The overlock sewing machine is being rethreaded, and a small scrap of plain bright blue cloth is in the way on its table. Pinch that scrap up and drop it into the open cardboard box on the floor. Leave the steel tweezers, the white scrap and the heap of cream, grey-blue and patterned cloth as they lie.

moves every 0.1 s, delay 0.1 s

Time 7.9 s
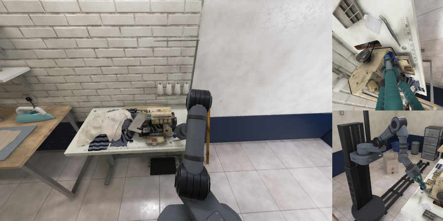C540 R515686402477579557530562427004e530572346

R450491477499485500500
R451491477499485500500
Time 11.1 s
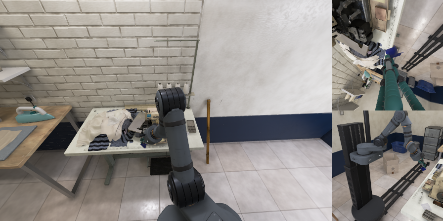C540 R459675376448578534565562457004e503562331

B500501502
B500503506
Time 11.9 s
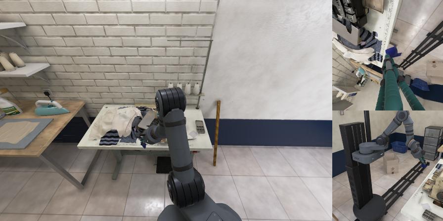C540 R459675376448578534565562457004e505562332

B502526539
B502529544
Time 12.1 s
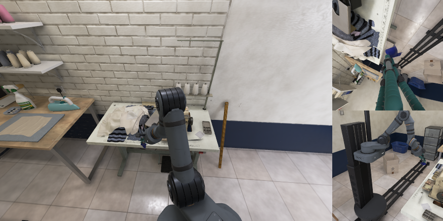C540 R458675376448578534565562457004e506562332

B504532548
B506536552
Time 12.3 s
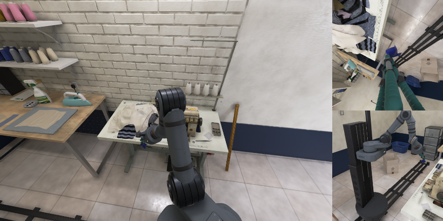C540 R459675376448578534565562457004e506562332

B508540555
B511544559
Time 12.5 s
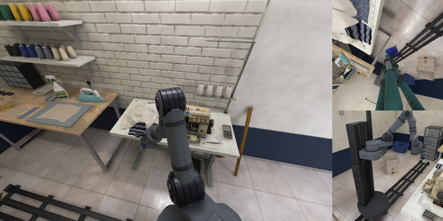C540 R458675376448578534565562457003e507562331

B513547562
B517549565
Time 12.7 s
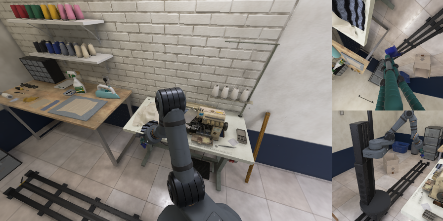C540 R459675375448578534565562457003e508562331

B521552567
B525555570
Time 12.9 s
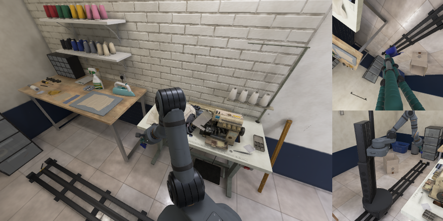C540 R458675376448578534565562457003e508562331

B530556572
B534557574
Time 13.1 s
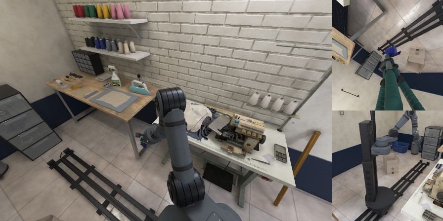C540 R459675376448578534565562457003e509562331

B538557575
B543557577
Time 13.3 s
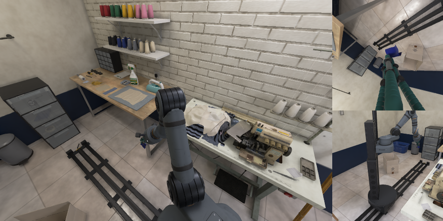C540 R459675376448578534565562457003e503562331

B547555577
B551553578
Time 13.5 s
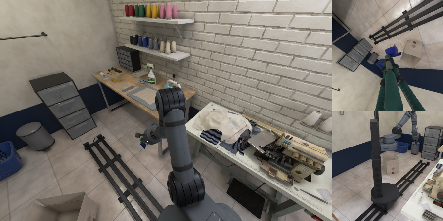C540 R459675376448578534566562457003e503562331

B554550579
B558547579
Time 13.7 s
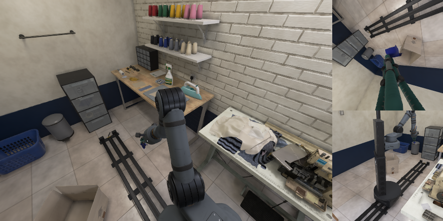C540 R459675376448578534566562457003e508562329

B560543579
B562539578
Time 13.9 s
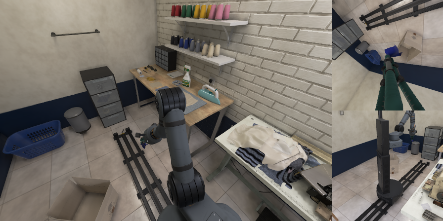C540 R459675376448578534566562457003e508562329

B562534576
B562530575
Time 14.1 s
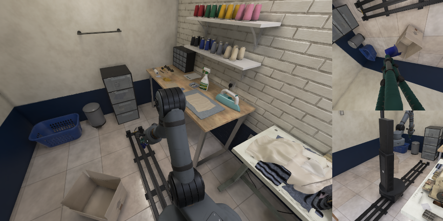C540 R459675375448579534566562457003e507562329

B561525574
B560520572
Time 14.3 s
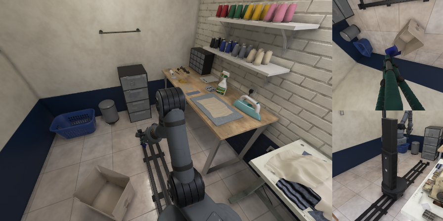C540 R459675376448578534566562457003e503562331

B558515570
B556512568
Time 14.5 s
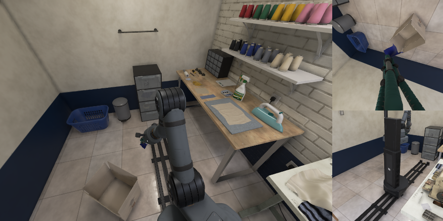C540 R459675376448579534566562457003e506562329

B552509565
B548505562
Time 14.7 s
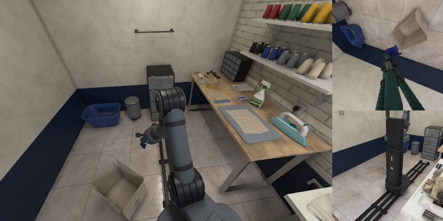C540 R459675376448578534565562457003e505562329

B545503559
B541501555
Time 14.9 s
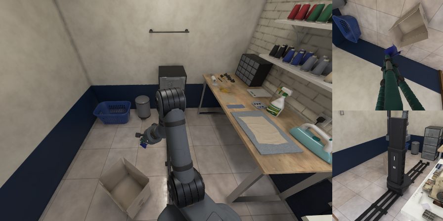C540 R459675375448579534566562457003e505562329

B537498552
B532497548
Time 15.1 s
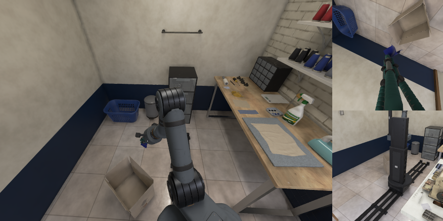C540 R459675375448578534566562457003e505562330

B529497544
B525497539
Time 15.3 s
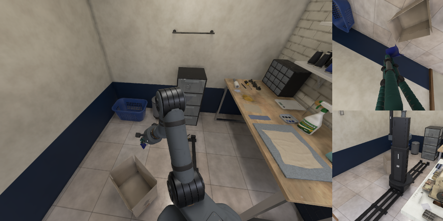C540 R459675376448578534565562457003e504562330

B521496535
B518496530
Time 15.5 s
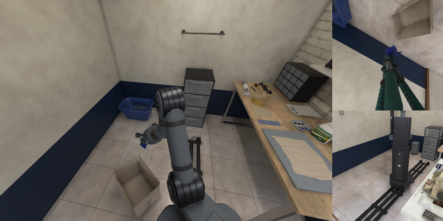C540 R459675375448578534566562457003e504562330

B515497526
B512497521
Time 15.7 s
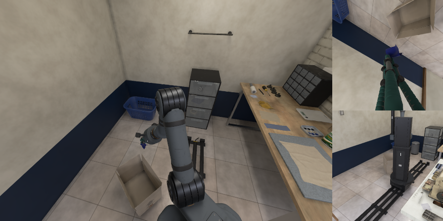C540 R458675376448578534565562457003e503562331

B509497516
B506498511
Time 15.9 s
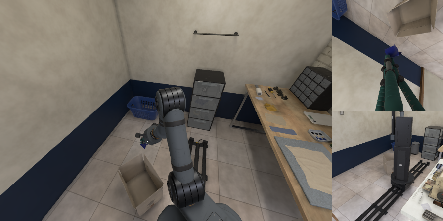C540 R459675375448578534565562457003e504562331

B503499507
hold
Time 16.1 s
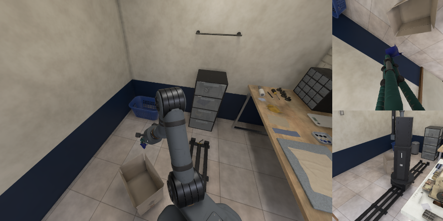C540 R459675376448578534565562457003e503562331

hold
hold
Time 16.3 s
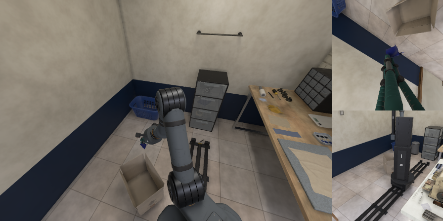C540 R459675376448578534565562457003e503562331

hold
hold
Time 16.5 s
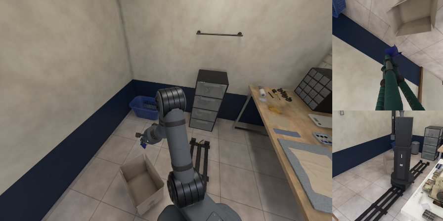C540 R459675376448578534565562457003e503562331

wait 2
R500503500
R500509500e500509500
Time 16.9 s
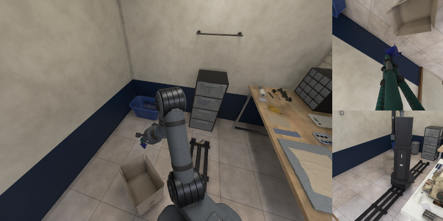C540 R459675376448578534565562457003e503562331

R500516500e500516499
R500521500e500521501
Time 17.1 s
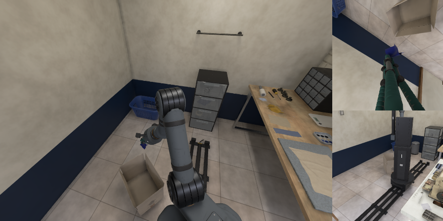C540 R459676376448578534565562457003e503562332

R499524500e499523504
R500524500e499523503
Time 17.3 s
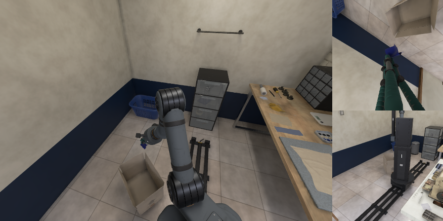C540 R459676376448578534565562457003e503562332

R500520500e500520499
R500519500e500520499
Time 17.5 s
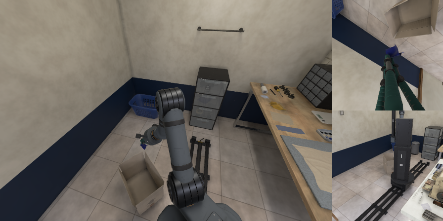C540 R459677376448578534565562457003e503563333

R500520500e500520500
R500521500e500521501
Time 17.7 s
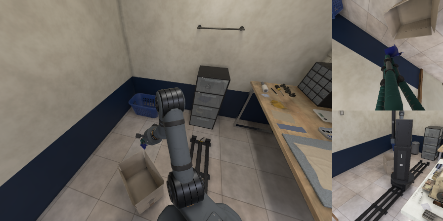C540 R459677376448578534565562457003e503563333

R500520499e500520499
R500520500e500520499
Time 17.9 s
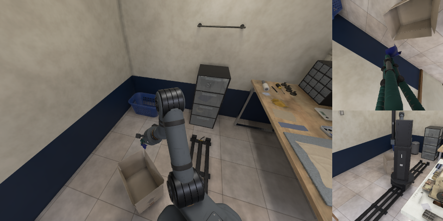C540 R459677376448578534565562457003e503563333

R500520500e500520499
R500519500e501519499
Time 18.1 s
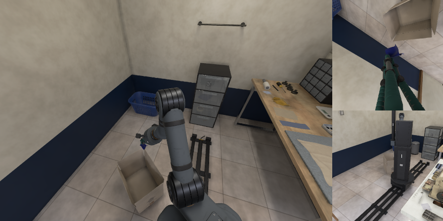C540 R459677376448578534565562457003e503564333

R500514500e502516495
R500506500
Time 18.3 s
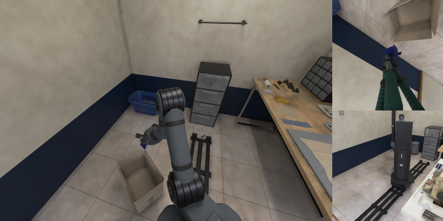C540 R459676375448578534565562457003e503562332

hold
hold
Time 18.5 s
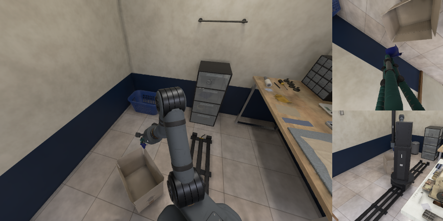C540 R459675376448578534565562457003e503562331

hold
hold
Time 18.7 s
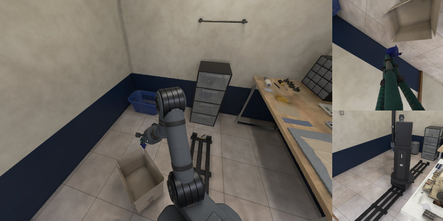C540 R459675376448578534565562457003e503562331

R500501500
hold
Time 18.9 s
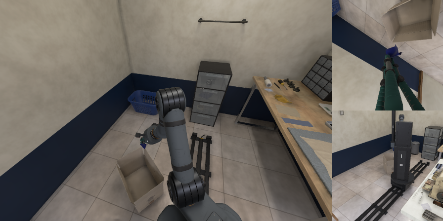C540 R459675376448578534565562457003e503562331

hold
hold
hold
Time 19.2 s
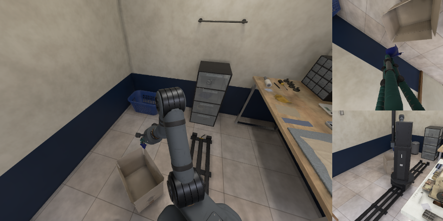C540 R459675376448578534565562457003e503562331

hold
hold
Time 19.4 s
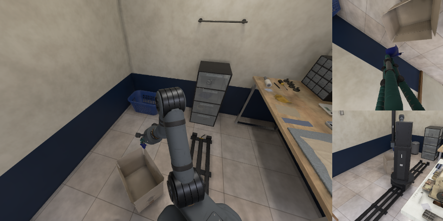C540 R459675376448578534565562457003e503562331

hold
hold
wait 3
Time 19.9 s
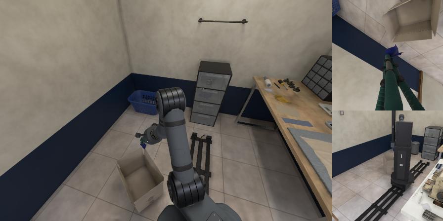C540 R459675376448578534565562457003e503562331

hold
hold
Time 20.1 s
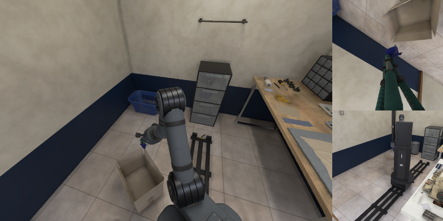C540 R459675376448578534565562457003e503562331

hold
hold
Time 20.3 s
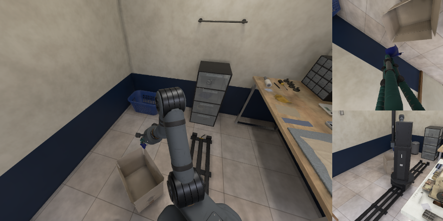C540 R459675376448578534565562457003e503562331

hold
hold
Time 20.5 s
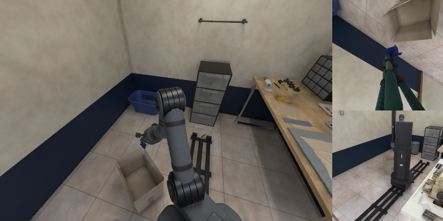C540 R459675376448578534565562457003e503562331

hold
hold
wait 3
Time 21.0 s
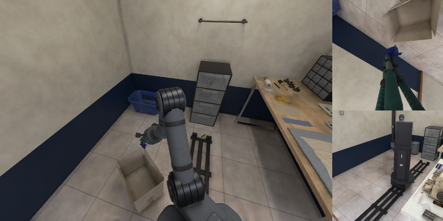C540 R459675376448578534565562457003e503562331

R498508500
R494518500500501500500
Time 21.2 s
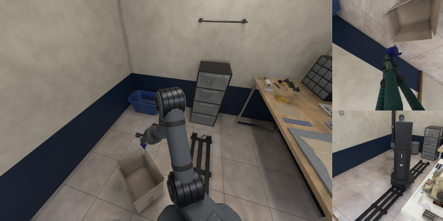C540 R459675376448578534565562457003e503562331

R490529500
R488536499500501499500
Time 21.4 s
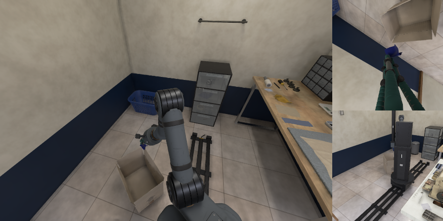C540 R457679376448578534565562457003e501565334

R486543500500502499500
R485547500500502499500
